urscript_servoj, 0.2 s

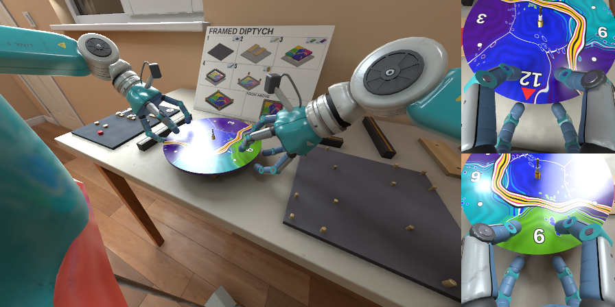R joints 57 2 -61 75 -106 57 -82, 368 190 906, -14 68 -72, 82 -33 -48, 56, tips 0 -35 123, 35 0 123, 0 35 123, -35 0 123. L joints -24 69 5 114 -73 58 -115, 304 394 905, 28 -65 -71, -46 -74 49, 56, tips 0 34 123, 35 0 123, 0 -35 123, -35 0 123. Torso joints 502. Base. Head 42 39. Camera 140 57 1107, 58 52 -63, 67 -74 0
servoj([0.9911, 0.0435, -1.0613, 1.3048, -1.8486, 0.9961, -1.4312]) # right
rq_move(141) # right
set_thumb([0.000, -0.035, 0.123]) # right
set_index([0.035, 0.000, 0.123]) # right
set_middle([0.000, 0.035, 0.123]) # right
set_ring([-0.035, 0.000, 0.123]) # right
servoj([-0.4109, 1.1970, 0.0877, 1.9842, -1.2672, 1.0062, -2.0033]) # left
rq_move(142) # left
set_thumb([0.000, 0.034, 0.123]) # left
set_index([0.035, 0.000, 0.123]) # left
set_middle([0.000, -0.035, 0.123]) # left
set_ring([-0.035, 0.000, 0.123]) # left
set_torso([0.502])
set_base([0.000, 0.000, 0.0000])
set_head([0.7324, 0.6797])

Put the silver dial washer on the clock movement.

servoj([0.9917, 0.1018, -1.0491, 1.3847, -1.8413, 1.0208, -1.4059]) # right
set_thumb([0.000, -0.036, 0.123]) # right
servoj([-0.4476, 1.2035, 0.1350, 1.9675, -1.2326, 1.0326, -2.0417]) # left
set_thumb([0.000, 0.035, 0.123]) # left
set_head([0.7297, 0.6799])
